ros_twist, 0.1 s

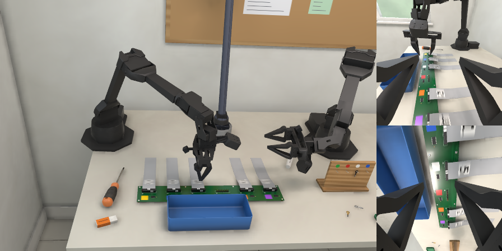R 400 -108 101, 4 3 -100, -100 -2 -4, 50. L 347 109 193, -8 -99 -10, -100 8 -2, 66. Camera 1265 -206 795, -86 5 -51, 2 100 6

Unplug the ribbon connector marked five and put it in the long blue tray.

right_twist: {linear: {x: -0.005, y: -0.007, z: -0.108}, angular: {x: -0.16, y: 0.14, z: 0.07}}
right_gripper: {position: 0.050}
left_twist: {linear: {x: 0.000, y: 0.000, z: 0.000}, angular: {x: 0.00, y: 0.00, z: 0.00}}
left_gripper: {position: 0.066}
